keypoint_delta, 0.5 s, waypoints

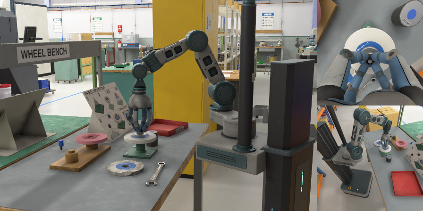R -90 422 1659, 0 100 0, 94 0 -35, 19, tips 0 -19 158, 18 0 158, 0 19 158, -19 0 158. Base. Camera 550, 0 19 98, 100 1 0

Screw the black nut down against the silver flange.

R500500501523500502475500497t500510495i489500494m500486493r513500493 B500500500
